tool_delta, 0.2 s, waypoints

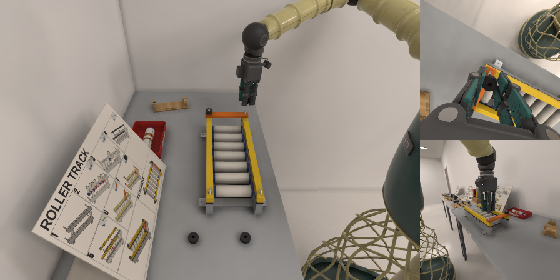R 151 501 870, -1 100 0, 20 0 -98, 26. Base. Camera 665, 1 63 77, 100 -2 0

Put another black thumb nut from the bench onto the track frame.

R501499522500500500474 B500500500
